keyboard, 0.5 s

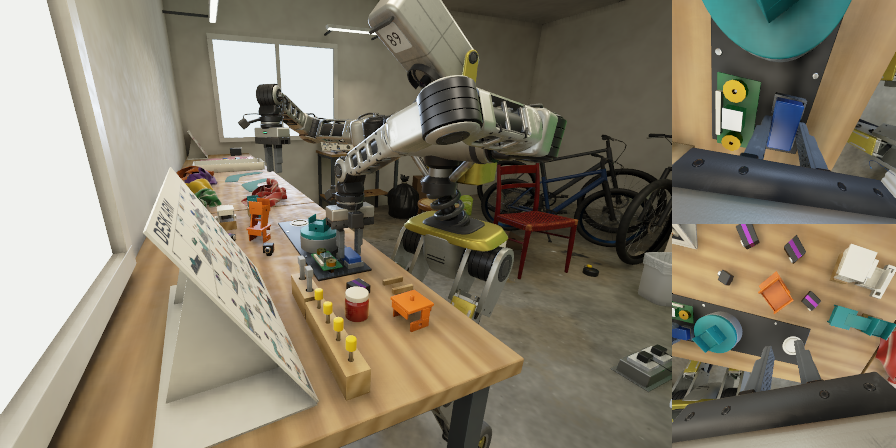R -192 140 959, 0 100 -1, -76 0 65, 29. L 32 318 725, 0 100 0, 93 0 37, 34. Base. Camera 352, 0 32 95, 100 1 0

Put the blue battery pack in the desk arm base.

L> f3 w1 z14
